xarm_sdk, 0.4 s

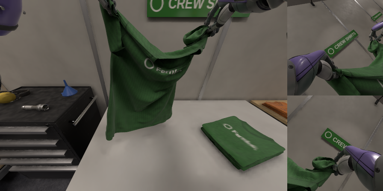R 563 -237 1403, 66 0 -75, 75 1 66, 0, tips 17 55 120, 22 71 126, 5 38 120, -12 53 122. L 544 100 1461, 57 -25 -78, -67 41 -62, 0, tips 13 -42 125, 22 -50 126, 1 -51 126, -13 -47 121. Base. Head 0 32. Camera 152 0 1390, 85 0 -53, 0 -100 0
right.set_servo_cartesian([563.1, -236.9, 1403.0, 138.5, 0.3, 90.2])
right.set_gripper_position(0)
right.move_thumb(17.4, 55.0, 119.5)
right.move_index(21.9, 71.3, 125.7)
right.move_middle(5.1, 37.8, 120.1)
right.move_ring(-12.3, 52.6, 121.8)
left.set_servo_cartesian([544.4, 99.8, 1461.4, -141.7, 4.2, -118.5])
left.set_gripper_position(0)
left.move_thumb(13.1, -42.1, 124.6)
left.move_index(22.5, -50.1, 125.6)
left.move_middle(1.3, -50.8, 125.5)
left.move_ring(-12.9, -46.9, 121.4)
base.move(0.0, 0.0, 0.0)
head.move(0.0, 32.0)

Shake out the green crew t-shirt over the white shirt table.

right.set_servo_cartesian([550.4, -215.0, 1319.6, 142.0, 0.2, 90.5])
right.move_thumb(18.8, 74.2, 107.6)
right.move_index(20.7, 51.6, 119.9)
right.move_middle(5.4, 37.4, 120.1)
right.move_ring(-12.3, 53.4, 121.9)
left.set_servo_cartesian([551.4, 102.8, 1527.3, -141.5, -9.3, -116.3])
left.move_thumb(19.3, -76.6, 105.8)
left.move_index(18.0, -28.4, 115.0)
left.move_middle(4.5, -39.8, 119.3)
base.move(-0.1, 0.1, 0.0)
head.move(-0.1, 32.1)
